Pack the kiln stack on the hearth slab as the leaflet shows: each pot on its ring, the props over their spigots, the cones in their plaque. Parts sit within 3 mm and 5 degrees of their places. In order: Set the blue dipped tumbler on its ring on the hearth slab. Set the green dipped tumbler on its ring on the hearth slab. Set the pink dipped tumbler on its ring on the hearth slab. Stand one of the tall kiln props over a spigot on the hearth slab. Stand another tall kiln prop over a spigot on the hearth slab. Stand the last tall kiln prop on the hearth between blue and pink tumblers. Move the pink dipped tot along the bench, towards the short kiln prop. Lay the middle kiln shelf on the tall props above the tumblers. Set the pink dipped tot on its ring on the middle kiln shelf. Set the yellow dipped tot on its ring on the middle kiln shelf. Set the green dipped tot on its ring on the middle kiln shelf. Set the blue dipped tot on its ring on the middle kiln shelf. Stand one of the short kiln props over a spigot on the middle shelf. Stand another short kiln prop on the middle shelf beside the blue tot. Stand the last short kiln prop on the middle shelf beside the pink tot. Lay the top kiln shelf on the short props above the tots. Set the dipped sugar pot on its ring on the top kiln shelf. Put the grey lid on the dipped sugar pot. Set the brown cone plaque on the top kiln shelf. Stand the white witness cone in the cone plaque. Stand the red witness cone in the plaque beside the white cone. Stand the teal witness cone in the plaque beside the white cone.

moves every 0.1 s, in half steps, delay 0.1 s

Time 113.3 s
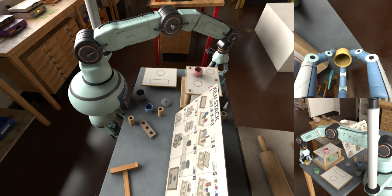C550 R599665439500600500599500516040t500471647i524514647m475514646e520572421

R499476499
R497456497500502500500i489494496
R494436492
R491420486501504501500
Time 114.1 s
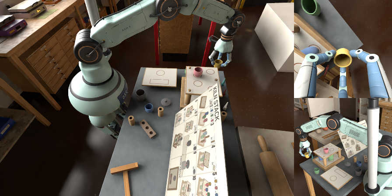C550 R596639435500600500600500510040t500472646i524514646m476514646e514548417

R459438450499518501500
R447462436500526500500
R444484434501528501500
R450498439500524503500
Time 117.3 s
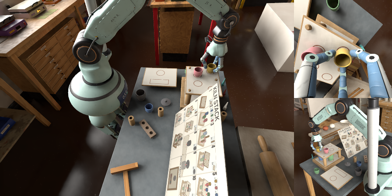C550 R579633414500600500598500481043t500470647i525515647m474515647e504528407

hold
Ri502501500
Rt500499500m499500500
R500494500t500496500i503502500m497501500
R500478500
R496460507t500494500i505503500m495503500
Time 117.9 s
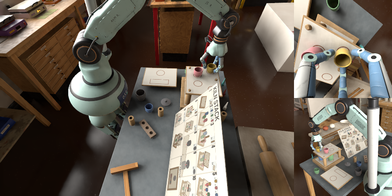C550 R579632414500600500598500481052t500466647i529517647m471517647e503527407

R488448522
R477452539
R462474560
R453500576
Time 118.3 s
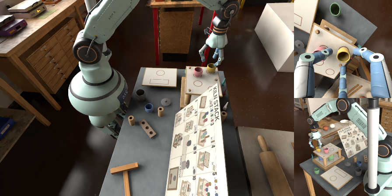C550 R575623420500600500598500481061t500461647i533520647m467519647e497521410

R451524578
R455542573
R457556569
R461566562
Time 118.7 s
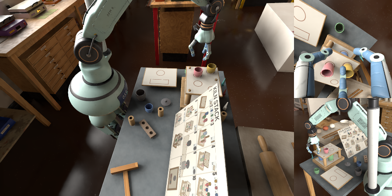C550 R565629437500600500598500481062t500461647i534520647m467519647e495520418

R467574552
R477576539
R486574523
R492564512
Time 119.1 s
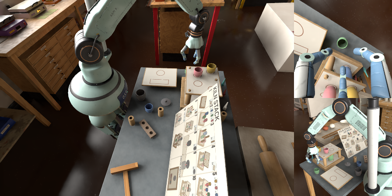C550 R558645447500600500598500481062t500461647i534520647m467519647e499526424

R496548504
R500530500
R499518499
R499510499
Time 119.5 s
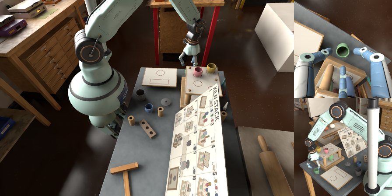C550 R558655448500600500598500481062t500461647i534520647m467519647e502530425

hold
hold
R500516500
R501532499
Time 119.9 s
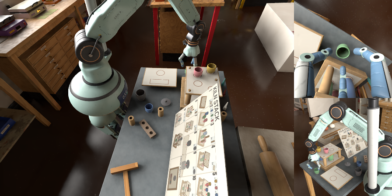C550 R557656448500600500598500481062t500461647i534520647m467519647e502531426

R501538499
R500536500t500505500i495497500m504497500
R500528500
R500520500t500505500i495497500m504498500
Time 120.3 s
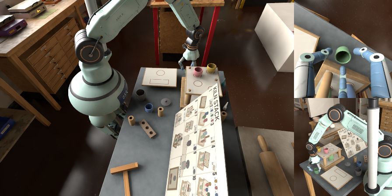C550 R557664448499600500598501481057t500464647i531519647m468518647e505536427

Rt500505500i495497500m505498500
R500502500t500505500i495497500m504498500
Rt500505500i495497500m504498500
Rt500505500i495497500m504497500
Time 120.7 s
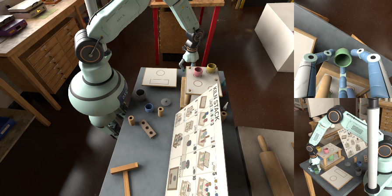C550 R558666448500600500598500481044t500470647i526515647m473516647e506537427

Rt500501500i499499500m504497500
Rt500502499i496497498m503498499
Rt500506498i491495496m507496497
Rt500507498i490494496m508496497
R500498500t500508497i490494496m509495496
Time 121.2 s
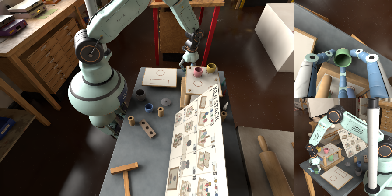C550 R558666448500600500598500481041t500471647i524514647m475514647e506537427

R500482500t500509497i489493496m510495496
R500462500m511494496
R501442499
R500428497
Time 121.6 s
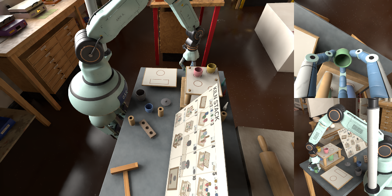C550 R558660448500600500598500481040t500472646i524514647m475514646e503532426

R501414490500502500500
R504406482500504500500
R508408469499506501500
R512416456499506501500
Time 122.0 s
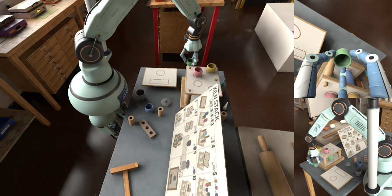C550 R558641445500600500598500480040t500472646i524514647m475514646e495521421

R514422442500508500500
R515432432500510500500
R516438425499512501500
R519446422499512501500
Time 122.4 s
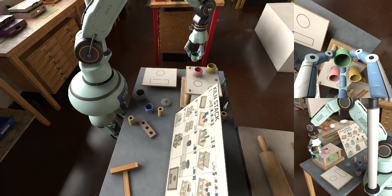C550 R561624431500600500596500473040t500472646i524514647m475514646e490514413

R520462412500514500500
R519480408500514500500
R520492406499514501500
R521500405499514501500
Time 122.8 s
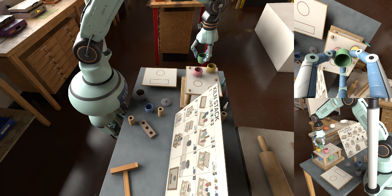C550 R565617412500600501593500463040t500472646i524514647m475514646e490513404

R520516406500514500500
R519528410499514499500
R518538417499512499500
R516540427499510499500
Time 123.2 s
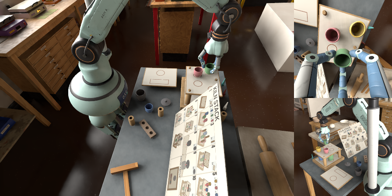C550 R570621392500600501589501454040t500472646i524514647m475514646e495518396

R511536445497508500500
R507532460499506501500
R504524482500504500500
R501518496
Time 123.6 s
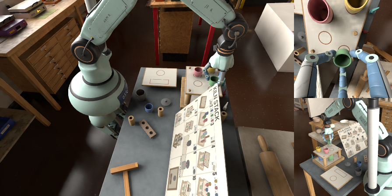C550 R572629380499600500586501449040t500472646i524514647m475514646e499523391

R500510500
R500504500
hold
hold
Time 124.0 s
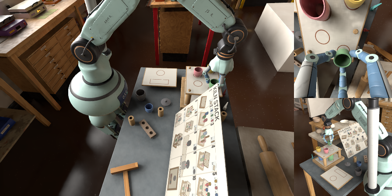C550 R572631380499600500586501448040t500472646i524514647m475514646e499524391

R501502501
hold
R501506501
R501508501
R501510501
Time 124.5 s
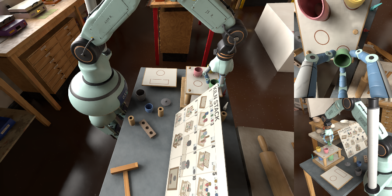C550 R573632381499600500586501449040t500472646i524514647m475514646e500524391

R500510500
R500510500
R500508500t500509497i490492496m511495496
R500500500
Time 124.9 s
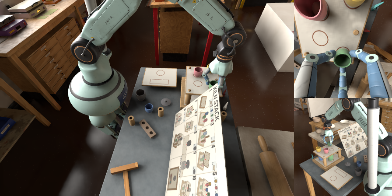C550 R573634381500600500586500449040t500472646i524514647m475514646e500525391

hold
R500500500
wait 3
Rt500508498i491494497m509495497
Rt500503499i496497499m504498499
Rt500499500i501500500m499500500
Rt500497500i502501500m498501500
Rt500496500i503502500m497502500
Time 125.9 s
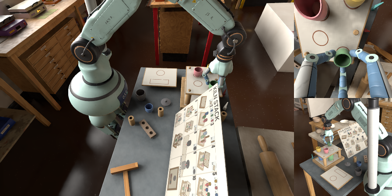C550 R573634381499600500586501449043t500470647i525514647m474515647e500525391

hold
Rt500499500i503502500
hold
Rt500497500i503502500m497501500
R500484500t500497500
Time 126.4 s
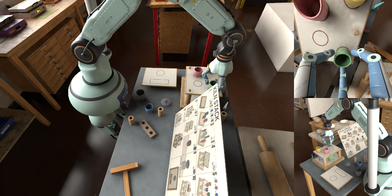C550 R573634381499600500586501449049t500467647i529516647m472517647e500525391

R497464500t500497500i502501499m497501500
R482452508t500496500i504502499m496502500
R459450517
R433472524
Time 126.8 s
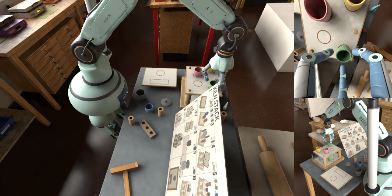C550 R570626382500600500586500449058t500463647i532518646m468518647e494518393

R412502529500500500500m499501500
R400520527
R394528518
R396532508
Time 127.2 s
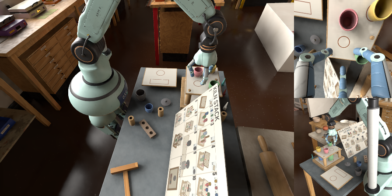C550 R550627387500600500586500449061t500461647i534519646m466519647e482508395

R398532500
R401536489
R402542479
R407544470
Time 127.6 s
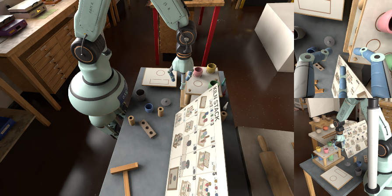C550 R528635386500600500586500449062t500461647i534519646m466519647e475503394

R408548463
R421544461
R435538461
R454528467
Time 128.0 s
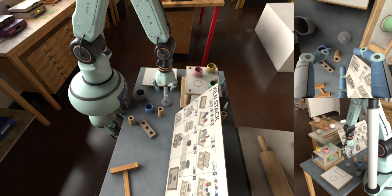C550 R510644378500600500586500449062t500461647i534519646m466519647e474504389

R468520475
R481512485
R490506493
R496502496
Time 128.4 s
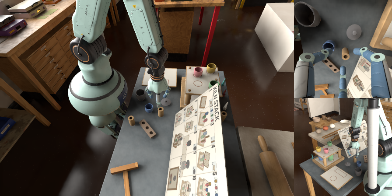C550 R503648373500600500586500449062t500461647i534519646m466519647e475505386

hold
hold
hold
B497500500
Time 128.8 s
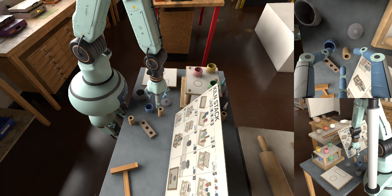C550 R503648373500600500586500449062t500461647i534519646m466519647e475505386

B487500500
R499500501 B474500500
B467500500
B471500500
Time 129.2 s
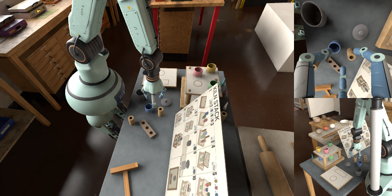C550 R494649375500600500586500449062t500461647i534519646m466519647e466505387

B485500500
hold
hold
hold
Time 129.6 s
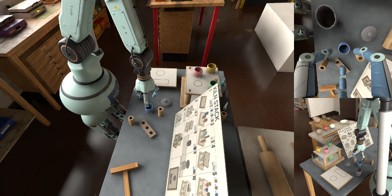C550 R491649375500600500586500449062t500461647i534519646m466519647e462505388

hold
hold
hold
hold
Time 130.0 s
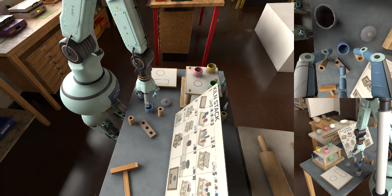C550 R490649375500600500586500449062t500461647i534519646m466519647e462505388

R500514500
R499528499
R499530499
R500526500
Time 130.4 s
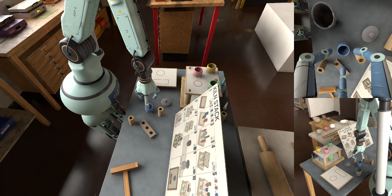C550 R490653375500600500586500449062t500461647i534519646m466519647e466508386

R500516500
R500508500
hold
R500502500
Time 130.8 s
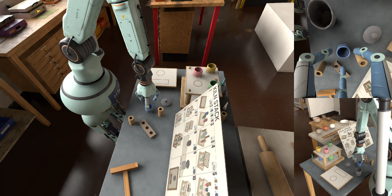C550 R490656375500600500586500449062t500461647i534519646m466519647e468509385

hold
hold
R501516499
R501532499
R503538497
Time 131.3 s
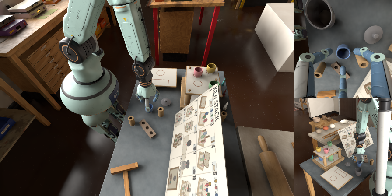C550 R490659375500600500586500449062t500461647i534519646m466519647e472512384

R501536499t500505500i496498500m504497500
R500526500
R500516500t500505500i496498500m504497500
R500508500t500505500i496498500m505498500
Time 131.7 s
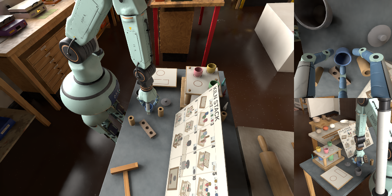C550 R491665375500600500586500449053t500466647i531517646m470517647e477517382

R500504500t500505500i496498500m505498500
Rt500505500i496498500m505498500
Rt500505500i496498500m504497500
Rt500501500i496498500m504497500
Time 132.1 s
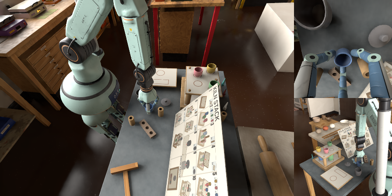C550 R491666375500600500586500449043t500471647i527515646m475515647e477518381

Rt500502499i499500500m502499499
Rt500505498i495497498m506497497
Rt500509497i491495497m510494496
R500498500t500510497i489493496m512493496
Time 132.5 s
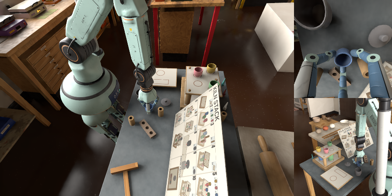C550 R491666375500600500586500449041t500472646i526515646m476515646e477518381

R500484500m511493496
R503466500
R511446503i490494496
R520434505
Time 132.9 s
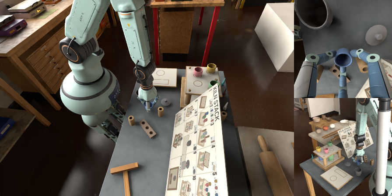C550 R492659375500600500586500449040t500473646i525515646m476514646e471512384

R540428510
R560430515
R574440518
R581450519
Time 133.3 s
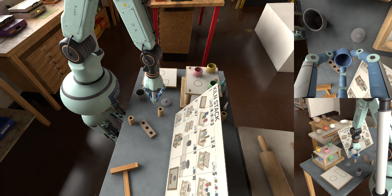C550 R504643378500600500586500449040t500473646i525515646m476514646e464505391

R585454520
R585456520
R584456522
R584456522
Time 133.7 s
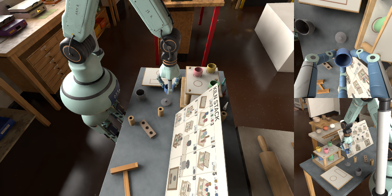C550 R522633383499600500586500449040t500473646i525515646m476514646e466506395

R588458520
R588462520
R591466523
R591474523
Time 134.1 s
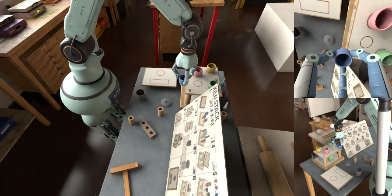C550 R542624388499600500586501449040t500473646i525515646m476514646e473510397

R585492520
R573510516
R547528511
R520538505
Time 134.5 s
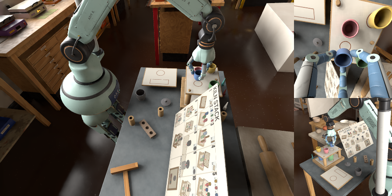C550 R557626392499600500586501448040t500473646i525515646m476514646e483519398

R506532503
R500520500
R499510499
R500504500
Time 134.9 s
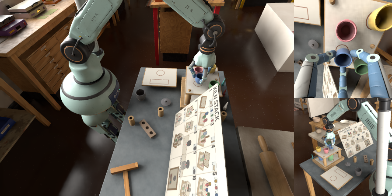C550 R558631392500600500586500449040t500473646i525515646m476514646e485522398

R500502500
hold
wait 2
R499500501
R494502503
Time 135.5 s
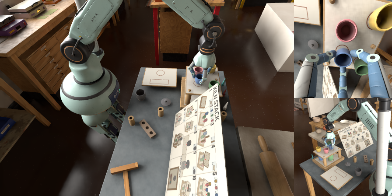C550 R558631392500600500586500449040t500473646i525515646m476514646e485522398

R492504503
R496508502
R499510501
R500512500i491493496m511494496
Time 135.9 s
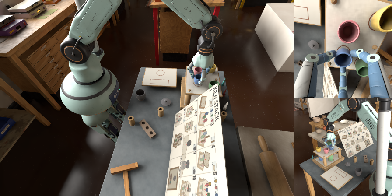C550 R557633392500600500586500449040t500473646i525515646m476514646e485522398

R500510500
hold
R500500500
hold
